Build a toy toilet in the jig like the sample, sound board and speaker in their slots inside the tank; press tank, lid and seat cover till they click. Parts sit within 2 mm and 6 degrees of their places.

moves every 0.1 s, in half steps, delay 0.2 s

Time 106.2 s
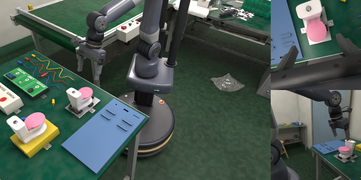C544 R453640414479592468416500555090e523553485

hold
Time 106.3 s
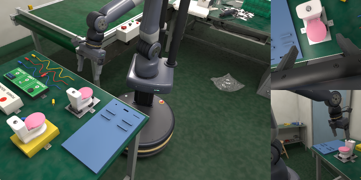C544 R453640414479592468416500555090e523553485

done
